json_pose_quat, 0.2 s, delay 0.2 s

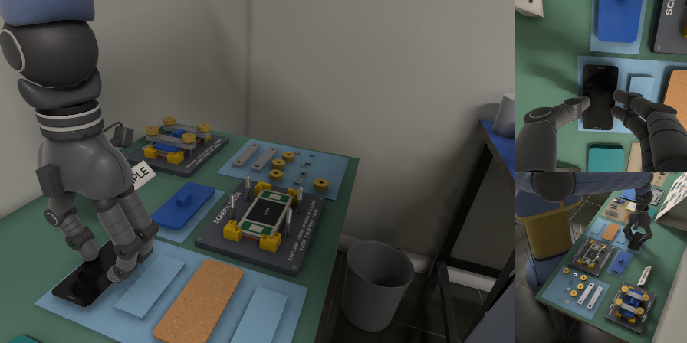R 495 346 833, 0 0 -100, -77 -64 0, 37, tips 0 -30 177, 15 30 178, -15 29 178. Camera 114 341 1157, 75 -44 -50, -49 -87 4
{"arm": {"position": [0.495, 0.346, 0.833], "rotation": [0.000, -0.905, 0.425, 0.000], "gripper": 0.037, "thumb": [0.000, -0.030, 0.177], "index": [0.015, 0.030, 0.178], "middle": [-0.015, 0.029, 0.178]}}

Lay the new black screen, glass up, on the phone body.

{"arm": {"position": [0.496, 0.345, 0.838], "rotation": [-0.001, -0.905, 0.425, 0.001], "gripper": 0.021, "thumb": [0.000, -0.015, 0.172], "index": [0.015, 0.019, 0.175], "middle": [-0.015, 0.017, 0.175]}}
